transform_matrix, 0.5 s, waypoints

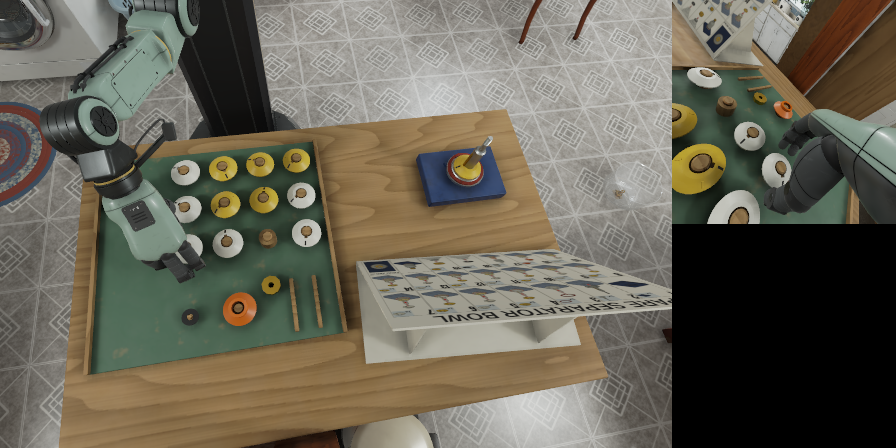R 590 -41 44, 0 0 -100, 94 33 0, 67, tips 19 13 149, 31 99 150, 8 99 150, -13 48 80. Base. Camera 821 173 707, -34 11 -94, 15 99 6
matrix: -0.334 0.943 -0.004 0.590 0.943 0.334 -0.001 -0.041 0.000 -0.004 -1.000 0.044; gripper: 0.067; thumb: 0.019 0.013 0.149; index: 0.031 0.099 0.150; middle: 0.008 0.099 0.150; ring: -0.013 0.048 0.080
base: 0.000 0.000 0.000

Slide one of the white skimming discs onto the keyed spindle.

matrix: -0.329 0.944 -0.001 0.589 0.944 0.329 -0.003 -0.041 -0.002 -0.002 -1.000 0.034; gripper: 0.063; thumb: 0.019 0.015 0.149; index: 0.031 0.095 0.150; middle: 0.009 0.095 0.150
